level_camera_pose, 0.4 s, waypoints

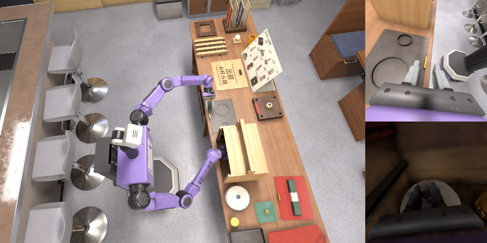R 327 1514 456, 89 34 31, 34 -2 -94, 26. L 149 1517 788, 9 65 -76, -99 0 -12, 36. Base. Camera 1602, -4 91 41, 100 4 0
R582879364589534531534498406026 L537879447509565424401500488036 B500500500

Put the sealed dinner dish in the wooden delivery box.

R584881364589534531534498406015
